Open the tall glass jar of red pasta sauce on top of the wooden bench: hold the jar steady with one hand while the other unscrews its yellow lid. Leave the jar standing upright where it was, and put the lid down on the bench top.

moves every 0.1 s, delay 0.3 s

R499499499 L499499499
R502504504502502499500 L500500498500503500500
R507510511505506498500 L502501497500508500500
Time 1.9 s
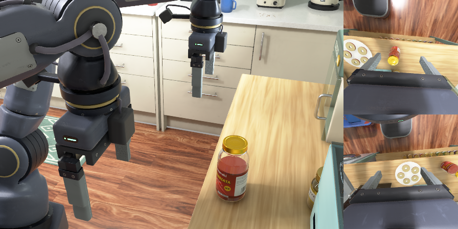C532 R478587342500600500530500595110e412541300 L519595434500600500530500595110e441544429

R514519520508511497500 L505503495500515500500
R521526528511515497500 L508504493500521500500
R526531534514518496500 L510505492500526500500
R529535538518522496500 L511506491500530500500
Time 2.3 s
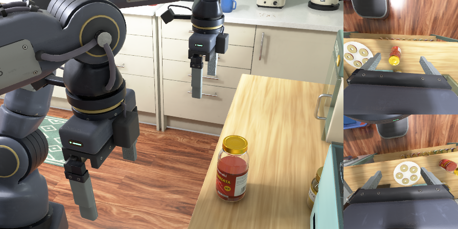C532 R481591347503600507539493592110e414541301 L520596433500600500542500591110e442544429

R530536539519523497500 L511506490500531499500
R529535538520523498500 L511506490500531499500
R528532537521522499500 L510506491500531499500
R527530536521522500500 L509506492500531500500
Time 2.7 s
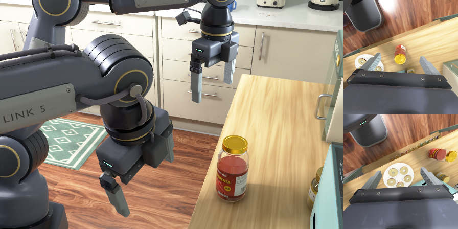C532 R494606363512595527563472572110e421544304 L525599430500600500575500566110e447546428

R526528534521522500500 L509506492501531500500
R525527532522521501500 L509507492501532500474
R523525530522520502500 L508506492500532500500
R522523527522520503500 L508506493500531500500
